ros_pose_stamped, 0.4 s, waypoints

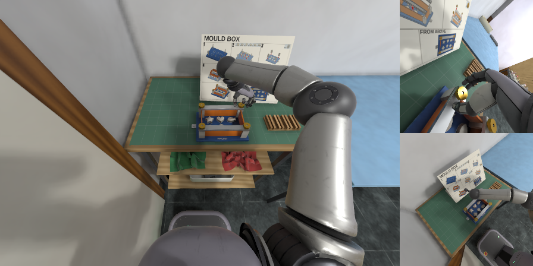R 578 -190 864, 0 0 -100, -1 -100 0, 40, tips 11 12 104, 19 65 105, 4 65 105, -8 34 52. Base. Head 0 54. Camera 124 -1 1278, 58 0 -81, 0 -100 0
pose: {position: {x: 0.5785, y: -0.1895, z: 0.8641}, orientation: {x: -1.000, y: 0.006, z: -0.001, w: 0.000}}
gripper: {position: 0.0405}
thumb: {thumb_x: 0.0110, thumb_y: 0.0121, thumb_z: 0.1038}
index: {index_x: 0.0193, index_y: 0.0652, index_z: 0.1052}
middle: {middle_x: 0.0044, middle_y: 0.0653, middle_z: 0.1049}
ring: {ring_x: -0.0083, ring_y: 0.0342, ring_z: 0.0521}
base: {forward: 0.0000, left: 0.0000, turn_left: 0.000}
head: {pan: -0.001, tilt: 0.949}

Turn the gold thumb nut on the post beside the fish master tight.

pose: {position: {x: 0.5784, y: -0.1893, z: 0.8741}, orientation: {x: -1.000, y: 0.006, z: -0.001, w: 0.000}}
gripper: {position: 0.0398}
thumb: {thumb_x: 0.0121, thumb_y: 0.0131, thumb_z: 0.1047}
index: {index_x: 0.0194, index_y: 0.0653, index_z: 0.1052}
middle: {middle_x: 0.0044, middle_y: 0.0654, middle_z: 0.1048}
ring: {ring_x: -0.0083, ring_y: 0.0338, ring_z: 0.0550}
base: {forward: 0.0001, left: 0.0000, turn_left: 0.000}
